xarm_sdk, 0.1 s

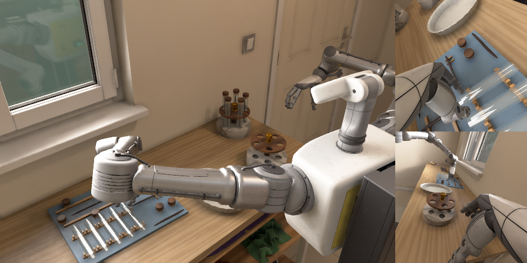R 560 -366 1025, -24 28 -93, 35 92 18, 104, tips 9 -10 133, 25 112 135, 6 113 135, -11 113 131. L 536 491 887, -5 40 -91, -12 91 41, 19, tips 15 -26 134, 17 -75 136, 7 -47 81, -11 -44 71. Base. Camera -424 741 1799, 73 -42 -54, -50 -86 -1
right.set_servo_cartesian([559.6, -365.8, 1025.1, 168.9, -18.8, 162.9])
right.set_gripper_position(850)
right.move_thumb(8.8, -10.0, 133.1)
right.move_index(24.9, 112.3, 134.9)
right.move_middle(6.5, 112.7, 135.3)
right.move_ring(-11.3, 113.1, 131.3)
left.set_servo_cartesian([536.3, 491.0, 886.5, 156.0, -0.1, -172.6])
left.set_gripper_position(153)
left.move_thumb(14.5, -26.0, 134.2)
left.move_index(16.6, -74.8, 135.9)
left.move_middle(6.7, -47.0, 80.8)
left.move_ring(-10.7, -43.6, 71.0)
base.move(0.0, 0.0, 0.0)

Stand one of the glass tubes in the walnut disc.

right.set_servo_cartesian([559.3, -365.8, 1025.4, 168.8, -18.8, 162.9])
right.move_thumb(8.8, -9.9, 133.1)
right.move_index(24.9, 112.2, 134.9)
right.move_middle(6.5, 112.7, 135.4)
right.move_ring(-11.4, 113.0, 131.4)
left.set_servo_cartesian([536.4, 490.8, 877.7, 156.0, 0.0, -172.6])
left.move_thumb(14.4, -26.2, 134.2)
left.move_index(16.3, -75.0, 135.9)
left.move_middle(5.8, -47.0, 80.4)
left.move_ring(-10.8, -43.5, 70.4)
base.move(-0.1, 0.0, 0.0)
